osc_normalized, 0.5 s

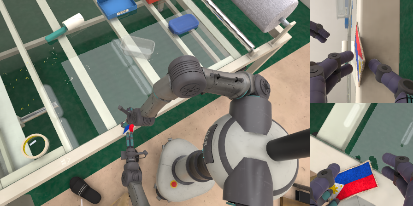R 402 -82 54, 46 -17 -87, -21 -97 7, 41, tips 0 -27 96, 8 25 97, -8 25 96. L 371 -27 2, 31 -94 -14, -4 13 -99, 15, tips 0 13 96, 8 -13 97, -8 -13 97. Camera 292 144 813, 1 -39 -92, -97 -22 8

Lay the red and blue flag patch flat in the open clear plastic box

[0.000, 0.000, 0.000, 0.000, 0.000, 0.000, 0.01, 0.000, 0.000, 0.000, 0.000, 0.000, 0.000, 0.000, 0.000, 0.000, 0.000, 0.000, 0.000, 0.000, 0.000, 0.000, 1.00, 0.000, -0.054, 0.000, 0.000, 0.049, 0.001, 0.000, 0.049, 0.001]
